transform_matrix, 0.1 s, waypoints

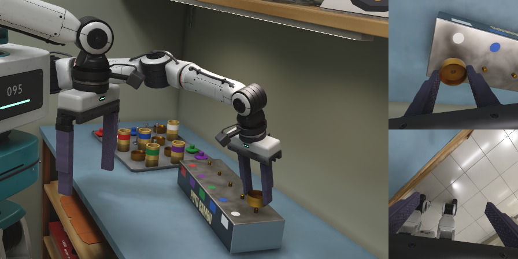R 424 -121 260, 0 0 -100, 0 -100 0, 128. L 662 267 135, 13 27 -95, -91 42 0, 52. Base. Camera 911 -870 637, -34 89 -29, 92 38 9
right matrix: 1.000 0.000 0.000 0.424 0.000 -1.000 0.000 -0.121 0.000 0.000 -1.000 0.260; gripper: 0.128
left matrix: -0.400 -0.908 0.127 0.662 -0.866 0.419 0.273 0.267 -0.301 -0.001 -0.954 0.135; gripper: 0.052
base: 0.000 0.000 0.000

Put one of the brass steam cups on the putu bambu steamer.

right matrix: 1.000 0.001 0.000 0.423 0.001 -1.000 0.001 -0.122 0.000 -0.001 -1.000 0.260
left matrix: -0.398 -0.909 0.122 0.663 -0.867 0.416 0.274 0.266 -0.299 0.003 -0.954 0.117; gripper: 0.043
